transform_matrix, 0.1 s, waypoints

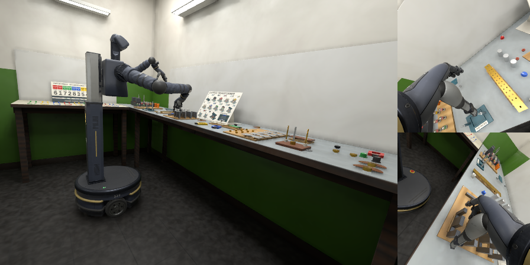R 479 -297 885, 0 2 -100, -3 100 2, 72, tips 15 -12 123, 15 105 124, 6 43 75, -10 40 66, -21 39 60. L 551 202 1150, 0 0 -100, -100 0 0, 96, tips 15 12 123, 21 -106 124, 4 -106 125, -13 -107 122, -28 -104 102. Base. Camera -322 -1669 1025, 60 78 -19, 80 -59 8
right matrix: -0.999 -0.032 0.004 0.479 -0.032 0.999 0.019 -0.297 -0.004 0.019 -1.000 0.885; gripper: 0.072; thumb: 0.015 -0.012 0.123; index: 0.015 0.105 0.124; middle: 0.006 0.043 0.075; ring: -0.010 0.040 0.066; little: -0.021 0.039 0.060
left matrix: 0.000 -1.000 -0.001 0.551 -1.000 0.000 0.000 0.202 0.000 0.001 -1.000 1.150; gripper: 0.096; thumb: 0.015 0.012 0.123; index: 0.021 -0.106 0.124; middle: 0.004 -0.106 0.125; ring: -0.013 -0.107 0.122; little: -0.028 -0.104 0.102
base: 0.000 0.000 0.000

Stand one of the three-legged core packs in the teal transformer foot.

right matrix: -0.999 -0.045 -0.001 0.479 -0.045 0.999 0.025 -0.297 0.000 0.025 -1.000 0.886; gripper: 0.065; thumb: 0.015 -0.007 0.124; index: 0.016 0.101 0.125
left matrix: 0.000 -1.000 -0.001 0.551 -1.000 0.000 -0.001 0.202 0.001 0.001 -1.000 1.150
